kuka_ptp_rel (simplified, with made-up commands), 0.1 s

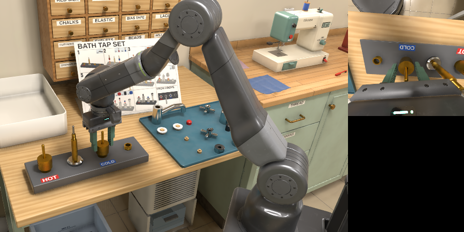R joints 2 46 78 0 56 -150, 603 -80 77, 0 1 -100, 53 85 0, 48. Torso joints 426. Camera 158 769 760, 22 -83 -51, -95 -30 9

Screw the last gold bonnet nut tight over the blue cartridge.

PTP_REL {A1 -0.10, A2 -0.07, A3 0.16, A4 -0.26, A5 -0.22, A6 0.19}
GRIP(7.9)
